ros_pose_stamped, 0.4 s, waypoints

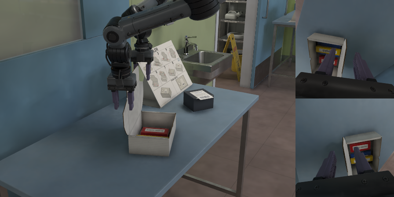R 376 -203 1078, 6 10 -99, -85 52 1, 44. L 551 84 1079, -6 -10 -99, 85 -52 0, 44. Base. Camera 877 1222 1574, -32 -87 -37, -94 35 -2
right_pose: {position: {x: 0.3761, y: -0.2028, z: 1.0784}, orientation: {x: -0.488, y: 0.871, z: 0.031, w: 0.050}}
right_gripper: {position: 0.0436}
left_pose: {position: {x: 0.5510, y: 0.0840, z: 1.0794}, orientation: {x: 0.870, y: 0.489, z: -0.052, w: 0.030}}
left_gripper: {position: 0.0442}
base: {forward: 0.0000, left: 0.0000, turn_left: 0.000}

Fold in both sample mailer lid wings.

right_pose: {position: {x: 0.3776, y: -0.1999, z: 1.0453}, orientation: {x: -0.488, y: 0.871, z: 0.029, w: 0.054}}
right_gripper: {position: 0.0036}
left_pose: {position: {x: 0.5488, y: 0.0798, z: 1.0461}, orientation: {x: 0.870, y: 0.489, z: -0.052, w: 0.030}}
left_gripper: {position: 0.0042}
base: {forward: -0.0001, left: 0.0000, turn_left: 0.000}
